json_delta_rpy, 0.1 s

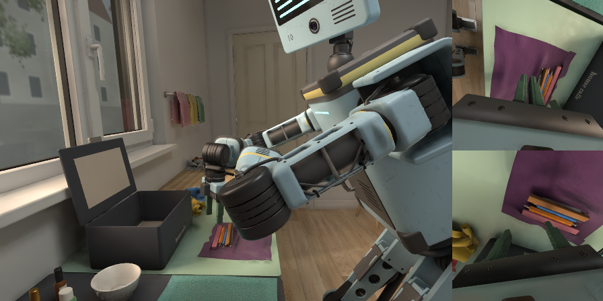R 498 -54 55, 10 -1 -100, -57 82 -6, 69. L 381 49 54, 27 0 -96, 96 -1 27, 6. Base. Camera 332 792 389, 13 -98 -14, -99 -13 -5

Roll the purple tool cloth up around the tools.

{"right": {"position": {"x": 0.0, "y": 5.8, "z": -1.2}, "rotation": {"roll": 0.2, "pitch": -0.1, "yaw": -3.5}, "grip": 0.68}, "left": {"position": {"x": -4.3, "y": -5.6, "z": -1.2}, "rotation": {"roll": 0.0, "pitch": -0.4, "yaw": 0.0}, "grip": 0.07}}
